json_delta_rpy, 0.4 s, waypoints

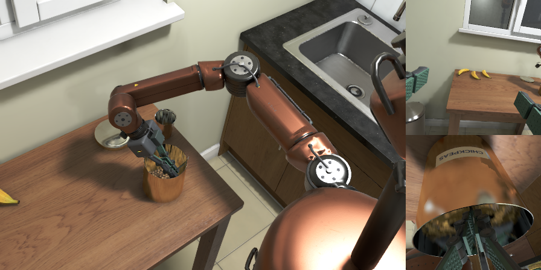R 491 -344 853, -59 2 -81, -6 -100 2, 5. L 539 475 1065, 71 -70 -7, -71 -70 -12, 138. Camera 392 465 2034, 2 -64 -77, -97 -19 13

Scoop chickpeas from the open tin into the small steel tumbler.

{"right": {"position": {"x": 11.4, "y": -0.6, "z": -10.4}, "rotation": {"roll": -0.7, "pitch": -6.4, "yaw": 0.1}, "grip": 0.00}, "left": {"position": {"x": -0.1, "y": 0.1, "z": -0.1}}}
